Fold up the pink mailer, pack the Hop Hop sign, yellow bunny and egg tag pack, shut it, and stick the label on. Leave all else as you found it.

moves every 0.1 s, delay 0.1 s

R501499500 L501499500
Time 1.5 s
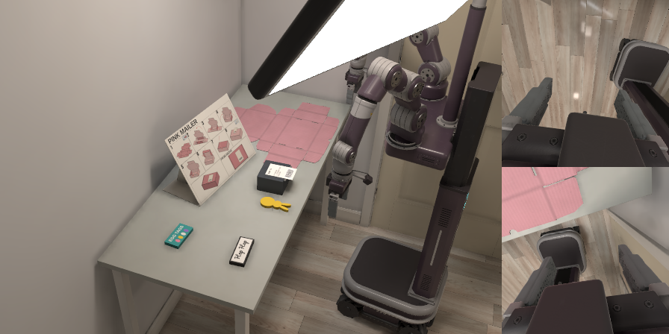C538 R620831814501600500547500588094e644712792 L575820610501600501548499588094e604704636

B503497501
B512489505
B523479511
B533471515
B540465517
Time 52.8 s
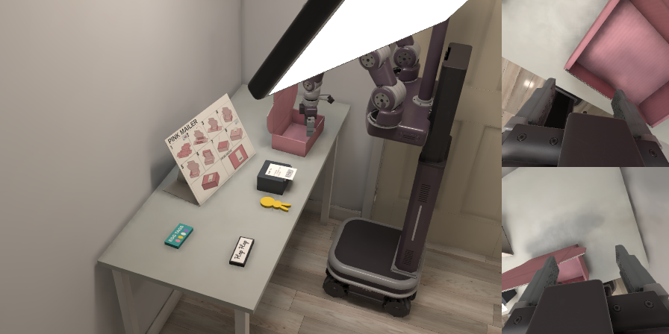C538 R552785837479597508556505583086e621698808 L563836753500600500498500600085e583713738

B521522526
B526528532
B530533538
B534537543
B537541548
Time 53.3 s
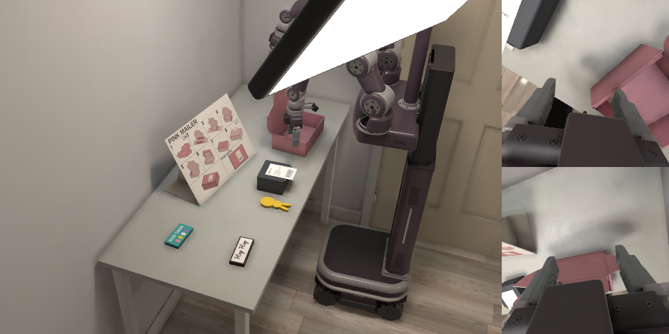C538 R518786810478597505544505590086e591698791 L541836729500600500484500599085e562713716

B540545552
B542549556
B544551558
B546552560
B546553561
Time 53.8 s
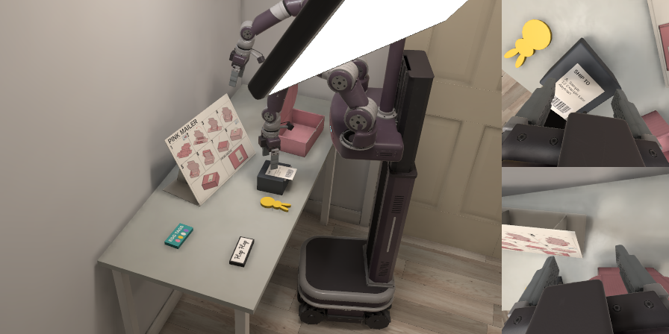C538 R476786761478597501524505597086e551698758 L515836687501600500464500593085e539713679

B546553561
B546553560
B546552559
B544550557
B542548554
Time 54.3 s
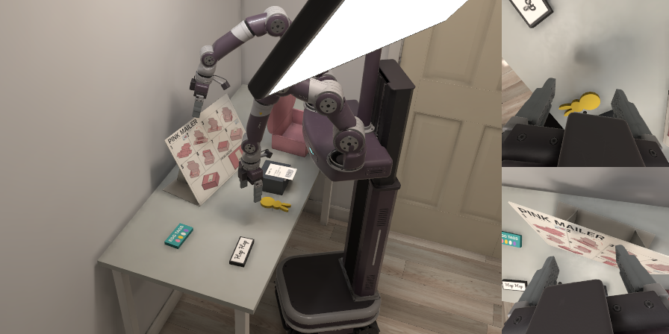C538 R443786700478598496502505600086e517698714 L498836636501600500444500583085e523713634

B539544551
B536540547
B532536542
B528532536
B524526531
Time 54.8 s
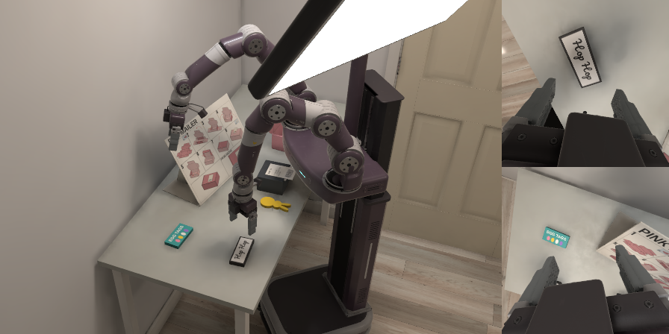C538 R428786650479598492485504599086e499698677 L493836597500600501430500572085e518713599

B520521525
B514515518
B509509511
hold
hold
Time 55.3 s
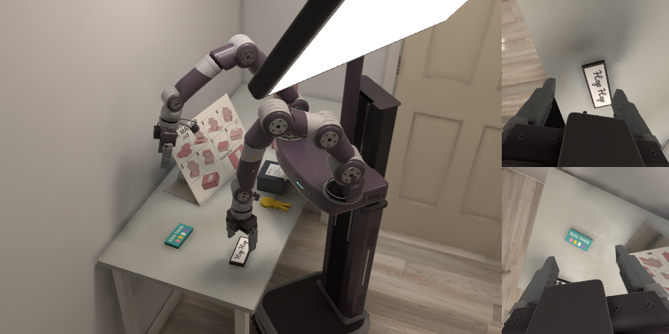C538 R425786632480597491479504598086e494698663 L493836583500600501426500567085e518713587

hold
hold
hold
hold
hold
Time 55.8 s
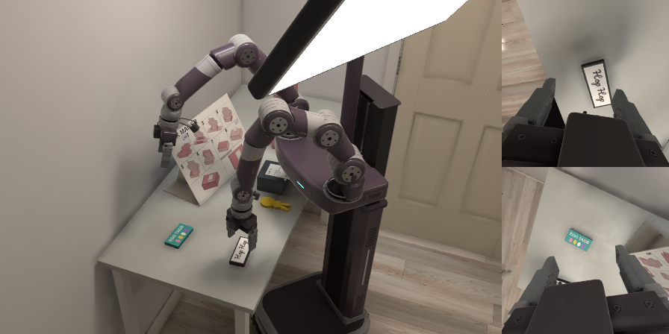C538 R424786633480597491479505598086e493698663 L493836583500600500426500568085e517713587

hold
R505521496502491499500 L501514518500487500500
R508543491505483497500 L501530534500475500500
R508551490505480497500 L501537540500471500500
R508551490505479497500 L501535538500472501500
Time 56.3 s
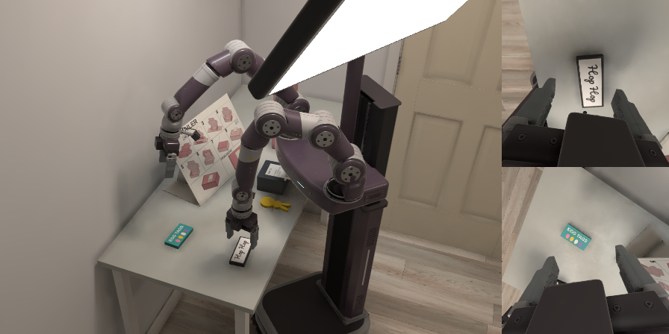C538 R426798631484598493463501593086e490702661 L493844592501600500412501548085e513718592

R510550490505479497500 L502521524501483501500
R511549490504479497500 L503507509501494501500
R511549489504479497500
R510550489504479497500
R508550490503479497500
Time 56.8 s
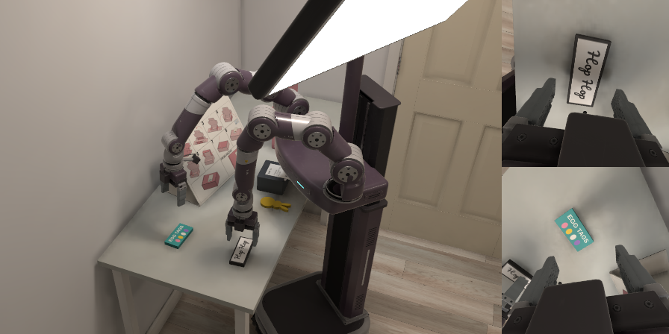C538 R431828625494600497427498569086e478721650 L493852601500600500404500529085e509726600

R508550491503479497500
R508550491502481497500
R508547492502484497500
R505528495501491499500
R502509498
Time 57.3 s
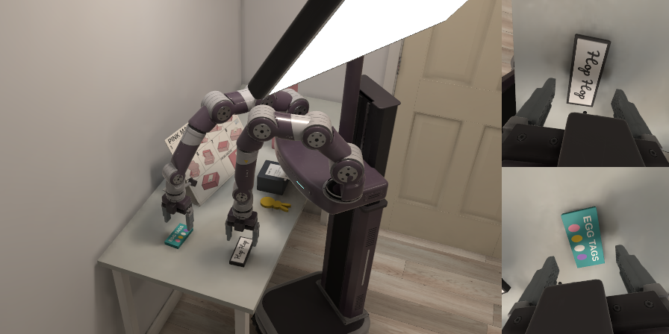C538 R435852621501600501410501544086e473739643 L493852601500600500404500529085e509726600

hold
hold
R498512500 L500513498
R497525499500500500494 L500526496500500500495
R497526499 L500526497
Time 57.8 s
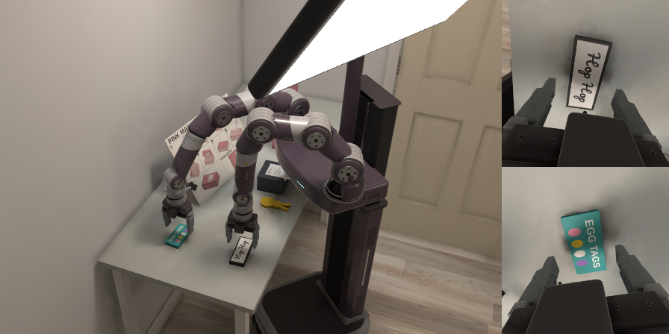C538 R434858620500600500410500543086e471746642 L493858600500600500404500529085e506732599

R499520500 L501520499
R501512500 L502513500
R502507500 L501506500
R501502500 L501502500
hold
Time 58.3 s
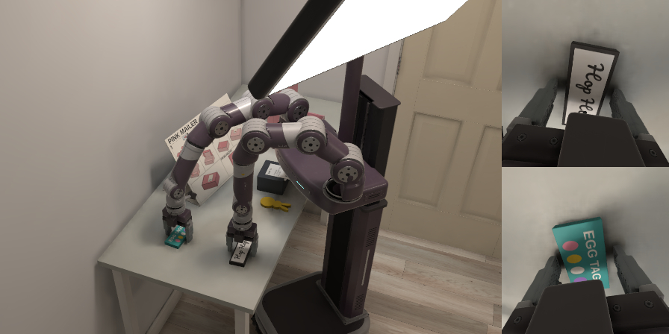C538 R434865620500600500410500543080e470752642 L493865599500600500404500529080e504738599

hold
R501499500500500500470 L501499500500500500470
hold
hold
hold
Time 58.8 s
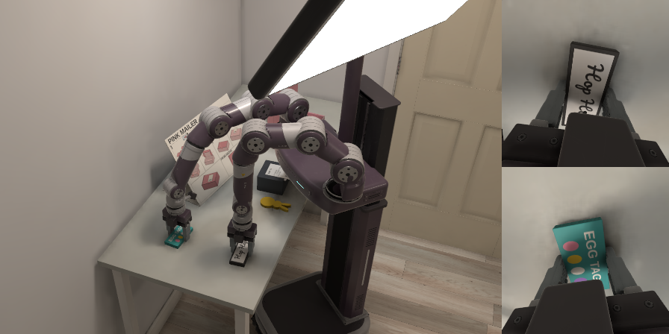C538 R434865620500600500410500543056e470752642 L493865599500600500404500529054e504738599

R501499500500500500490 L501499500500500500490
R501499500500500500490 L501499500500500500490
R501498500500500500490 L501498500500500500490
R501493501 L501493500
R501486501 L501487500
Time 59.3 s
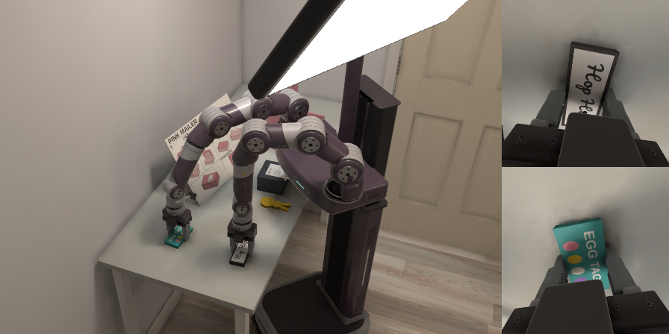C538 R434865620501600500410500543056e470752642 L493864599500600500404500529054e504738599

R501477500 L501478501
R502470501 L500470499
R505461507500499500500 L496466492500504500500
R508456515499498501500 L491466483500507500500
R510455520499498501500 L487468477499509500500
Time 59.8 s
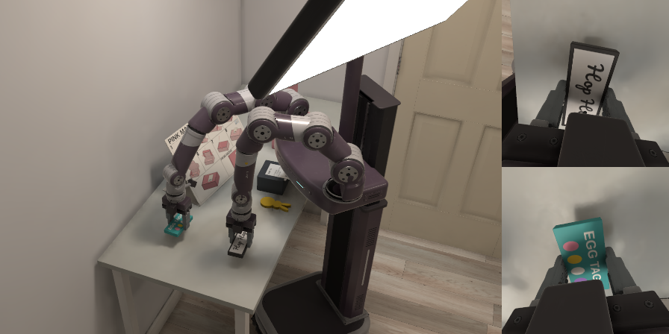C538 R435847623499600499409499542056e474735645 L491848596500600501406499534054e510723596

R511455522500497501500 L485471474499509499500
R512456524 L483473472499510499500
R513457524500498500500 L484476473499509500500
R513458525500497501500 L491485483
R513458526 L497494494500502500500
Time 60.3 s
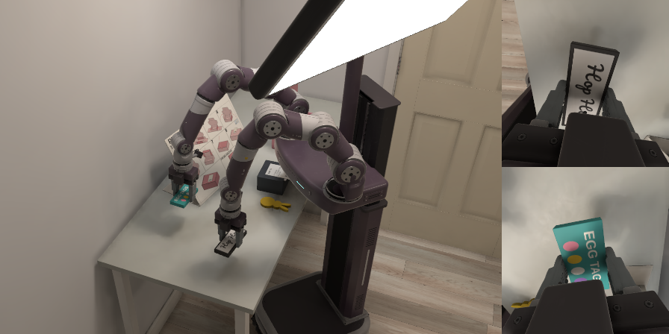C538 R441824635496600497407497538056e483712656 L483836583500600500412500548054e514716588

R513457526501498501500
R513457526500498501500
R513458526500499501500
R514458526501499501500
R513458526501499501500
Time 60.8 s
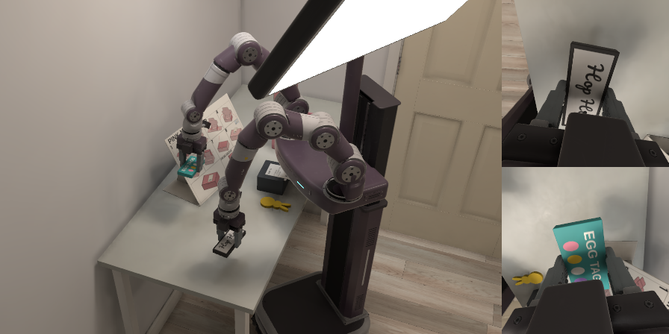C538 R448801649493600497407494535056e499695668 L483836583501600500413500549054e514716587

R513458526501500501500
R513458526501500501500
R512460524501500501500
R508475515
hold
